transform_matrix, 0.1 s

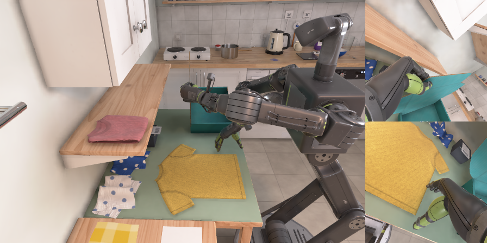R 309 -146 870, -15 0 -99, 99 -2 -15, 96, tips 15 -12 123, 21 106 124, 4 106 125, -13 107 122, -28 104 102. L 512 -222 1184, 0 -100 -10, -100 0 -4, 0, tips 16 -37 124, 21 -50 125, 4 -51 125, -13 -49 121, -28 -49 109. Base. Camera 489 863 1625, 5 -86 -51, -100 -4 -3
right matrix: 0.023 0.988 -0.151 0.309 1.000 -0.023 0.001 -0.146 -0.003 -0.151 -0.988 0.870; gripper: 0.096; thumb: 0.015 -0.012 0.123; index: 0.021 0.106 0.124; middle: 0.004 0.106 0.125; ring: -0.013 0.107 0.122; little: -0.028 0.104 0.102
left matrix: -0.039 -0.999 0.004 0.512 -0.096 -0.001 -0.995 -0.222 0.995 -0.039 -0.096 1.184; gripper: 0.000; thumb: 0.016 -0.037 0.124; index: 0.021 -0.050 0.125; middle: 0.004 -0.051 0.125; ring: -0.013 -0.049 0.121; little: -0.028 -0.049 0.109
base: 0.000 0.000 0.000

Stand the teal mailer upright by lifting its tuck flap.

right matrix: 0.023 0.988 -0.151 0.309 1.000 -0.023 0.000 -0.146 -0.004 -0.151 -0.988 0.870; ring: -0.012 0.107 0.122
left matrix: -0.040 -0.999 0.004 0.512 -0.070 -0.001 -0.998 -0.238 0.997 -0.040 -0.070 1.188; thumb: 0.016 -0.048 0.121; index: 0.020 -0.048 0.125; middle: 0.004 -0.050 0.124; ring: -0.012 -0.048 0.121
